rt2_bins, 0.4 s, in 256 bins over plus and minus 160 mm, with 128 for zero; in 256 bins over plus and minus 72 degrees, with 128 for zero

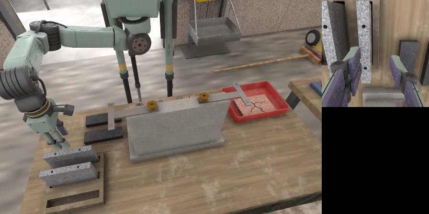R 717 -180 177, -1 0 -100, -96 -26 1, 42. Base. Camera 1032 190 711, -66 -8 -75, -8 100 -4

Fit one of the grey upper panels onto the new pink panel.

0 139 128 111 128 128 128 166 128 128 128
